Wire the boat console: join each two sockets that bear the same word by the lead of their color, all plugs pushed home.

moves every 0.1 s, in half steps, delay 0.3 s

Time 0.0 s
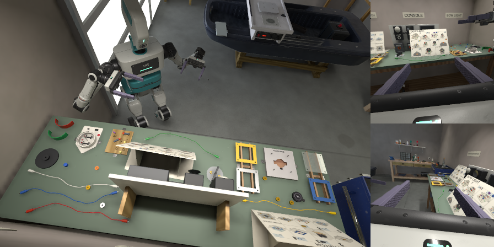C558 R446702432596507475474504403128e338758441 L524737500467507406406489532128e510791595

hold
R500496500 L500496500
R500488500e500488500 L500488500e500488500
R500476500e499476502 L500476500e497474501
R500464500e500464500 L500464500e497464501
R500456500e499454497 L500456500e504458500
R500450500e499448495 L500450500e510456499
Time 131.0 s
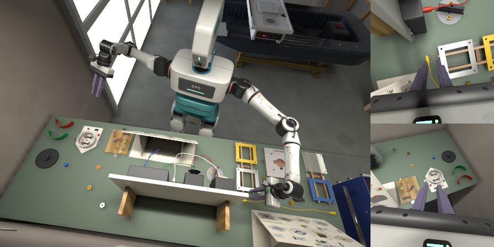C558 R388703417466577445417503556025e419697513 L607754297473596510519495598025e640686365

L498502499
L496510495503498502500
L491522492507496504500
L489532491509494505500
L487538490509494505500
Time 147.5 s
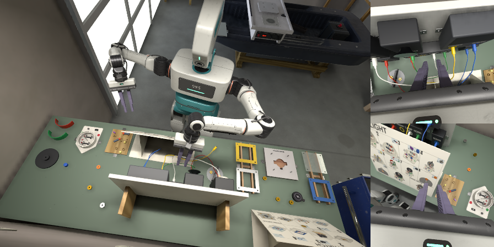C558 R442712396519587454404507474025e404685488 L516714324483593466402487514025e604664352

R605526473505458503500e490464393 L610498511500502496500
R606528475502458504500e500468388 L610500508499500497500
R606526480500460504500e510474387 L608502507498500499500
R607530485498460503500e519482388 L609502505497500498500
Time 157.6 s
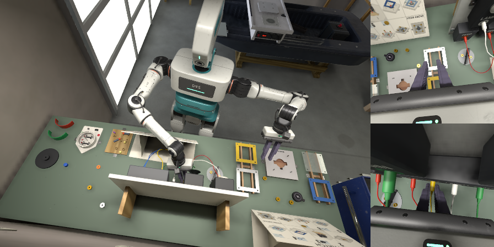C558 R517761314521591465404526511013e451686390 L617712333494591458401499512025e668686408

R481500454
R479500450
R480500448487504502500
R479500450
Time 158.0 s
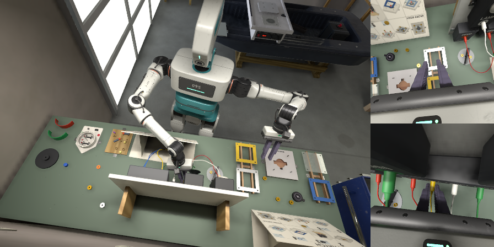C558 R517761314521592466404526511013e451686390 L617712333494591458401499512025e668686408

R484500460487504502500
R488500474489504503500
R492500486
R496500495495502501512
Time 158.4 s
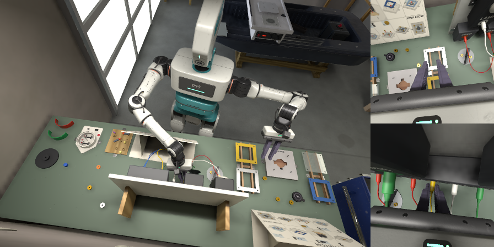C558 R517761314521592466404526511013e451686390 L617712333494591458401499512025e668686408

R497500498
hold
hold
hold
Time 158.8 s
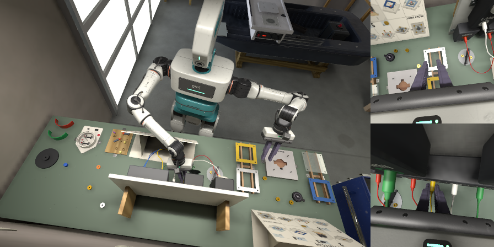C558 R516761314520591464404526511021e450685390 L617713332494591458401499512025e668686408

hold
R499494502497500501500 L483504508503500499540
R497484505 L465508519505498499540
R491470511498502503500 L441514532509498496540
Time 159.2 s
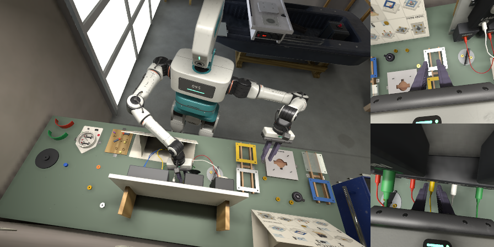C558 R516761314520591463404526511025e450685390 L617713332494591458401499512025e668686408

R486458515496504507500e485458510 L421520541514498497540
R480444518493506508500 L411524547516498496500
R473432521493506508500 L410524548517498499500
R464424525492506509500 L410524548517500499500e456466426
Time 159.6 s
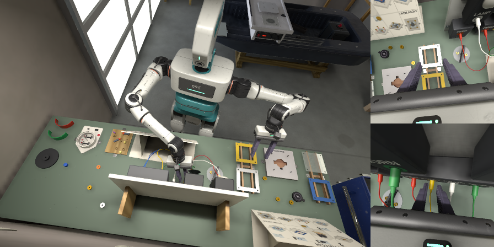C558 R515755316517590460404524512025e447680391 L605716339497593465401501510080e665683399

R456420527492506509500 L410522548515500498500e448464424
R446418528492506509500 L408520547514498499500
R440420529492506509500 L407522549513498501500
R433424530492506509500 L410520548511498502500
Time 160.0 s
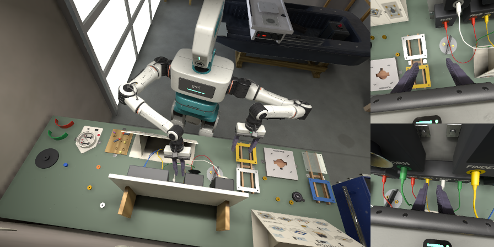C558 R507739321509588453403518515025e440668397 L585721349499597476400502510080e655676382

R427430531493506508500 L410522548508498502500
R421438534496504507500 L409524546504498505500e419482444
R416446538498504508500 L412526545503498507500e416482454
R413454543500504507500 L419528542501498505500
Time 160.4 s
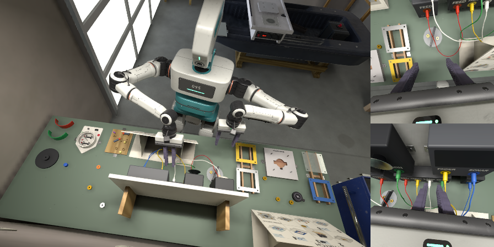C558 R492722328502585447403513519025e430659407 L564726360500599484400501508080e639671365

R409464546502504504540e450494570 L423528538499500506500
R406474546505504503540e451500573 L426528533496500507500
R408478547505504503540e455508574 L427530531496498507500
R407478549503504502540e459514576 L426530530495498509500
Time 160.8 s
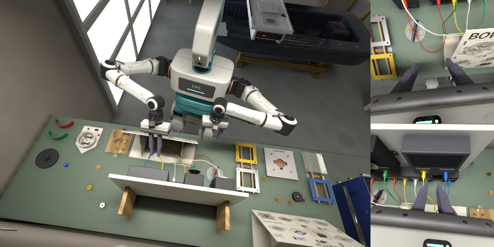C558 R472711337496584446403509521025e418656422 L546732369496599484400497507080e619668355

R405478548503504502540e463518576 L426530530495498509500
R407478549503504502540e470520573 L424530529495496509500
R407478549503504502538e475522572 L422532528494496510500
R407478549504504500500e480522567 L421532527494498510500
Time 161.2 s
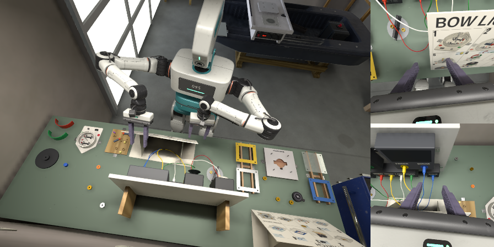C558 R451706347494586449403507524065e408659439 L529739375492598480400493505080e599668351

R407478549504504500500 L421532527494498510500
R407480549503504502500 L422530525494496510500
R413480548504504500500 L423530523494496510500
R433484537 L425530520494496510500
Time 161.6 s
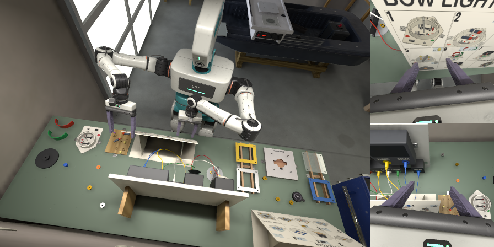C558 R431701358492587451404506527103e403665455 L511746381486596475401486503080e579671351

R455490524502502501500 L433528518495496509500
R478496510 L451520512496498507500
R493500503502502501500 L468514506497498505500
L486506501
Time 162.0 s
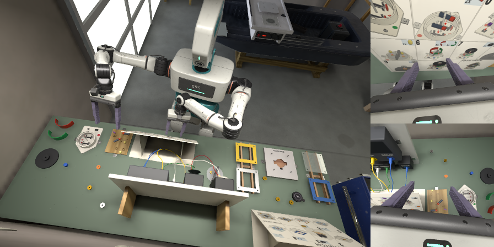C558 R415698366492588453404506528103e401670464 L495752386481594470402480500080e562676355

R501500498
L500500500
hold
hold
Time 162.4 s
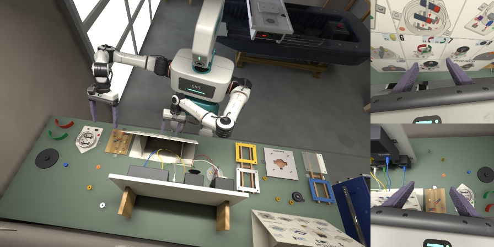C558 R414697367491588453405505529103e401670464 L491754386479593469402478500080e558677357

L500500496
L500500488
L499500483
L497500482500502500500
L496500476
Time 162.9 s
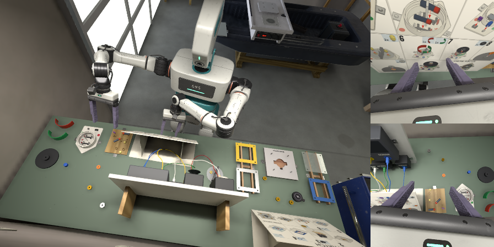C558 R414697367491588453405505529103e401670464 L491754385479593469402478500080e559677356

L496502472
L496502467
L496502467500500500500e516496493
L496504467e516496493
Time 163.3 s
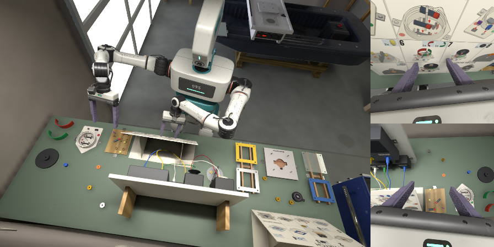C558 R415697367491588453405505529103e401670464 L490754381479593469402478501080e561677355

L495504466499500502500e516500493
L496504465e515498495
L495504466e516504493
L497504470500500500500e516504493
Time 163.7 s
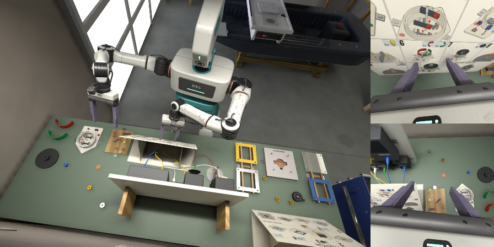C558 R415697367491588453405505529103e401669464 L489754375478593470403478502080e565677354

L497504475
L498504480499500502500
L498504485
hold
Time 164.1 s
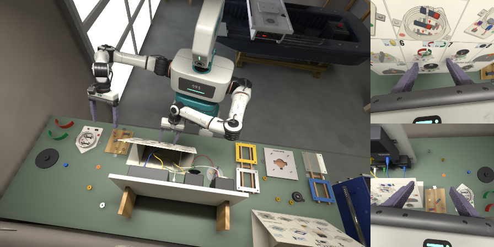C558 R415697367491588453405505529103e401670463 L488754370478593470403478502080e567677353

hold
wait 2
L503496495498500499500
L508486498
L518462509499502497500
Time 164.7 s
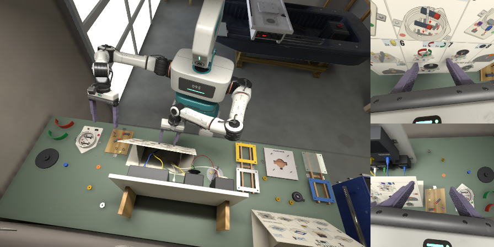C558 R415697367491588453405505529103e401670463 L488754369478593470403477502080e568677353

L534442518499504495500
L549432511495504492500
L561430500495504492500
L571438482496506491500
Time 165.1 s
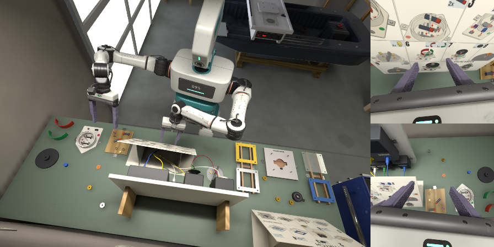C558 R414697367491588453405505529103e401670463 L493746371479593469402480504080e570672353

L580448469496506491500
L583454459496506491500
L583458456496506491500e590476503
L581460458498504492500
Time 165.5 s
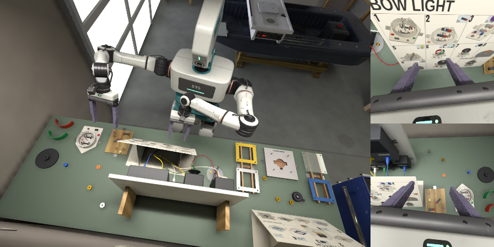C558 R414697367491588453405506529103e401670464 L508732368483593467401486509080e584664352

L581460458499504495500
L583460456499506495500
L584462458499506495523
L583462459499504495500
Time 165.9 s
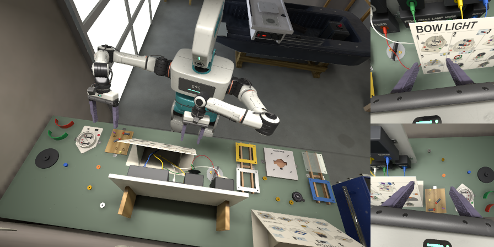C558 R414697367491588453405506529103e401670464 L526723359486593466401491513080e605661354

L584462458501504494500
L583464459501504494500e582508538
L578466461500504496500e572508539
L561474469499504497500
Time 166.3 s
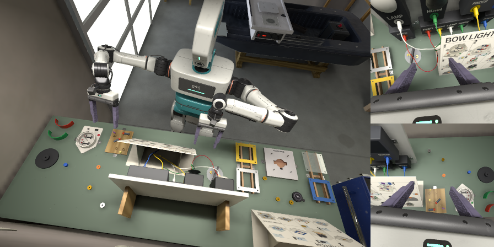C558 R414697367491588453405506529103e401670464 L545714350488593466402494518103e626663360

L543482479499502497500
L521490489
hold
hold
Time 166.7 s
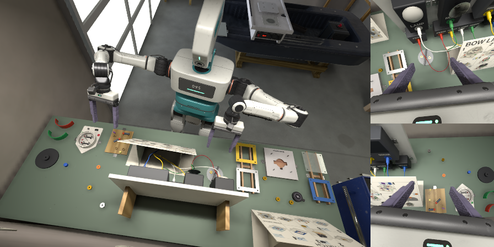C558 R415697367491588453405505529103e401670464 L559709343489594467402496521103e639665367

hold
hold
hold
hold
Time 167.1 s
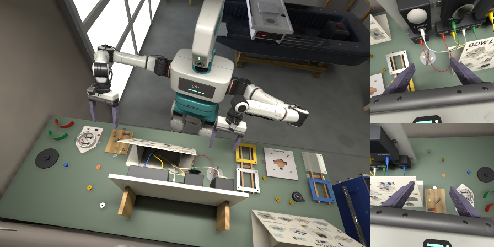C558 R414697367491588453405505529103e401670464 L560708343490594467402496520103e639665368

hold
hold
hold
hold
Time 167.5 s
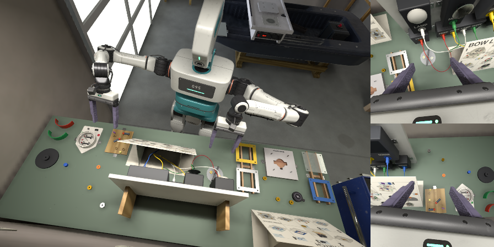C558 R414697367491588453405505529103e401670464 L560708343490594467402496520103e639665368

hold
hold
hold
hold
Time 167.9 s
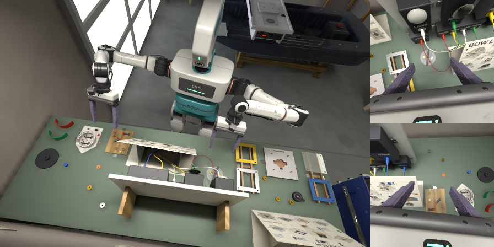C558 R415697367491588453405505529103e401670464 L560708343490594467402496520103e639665368

done
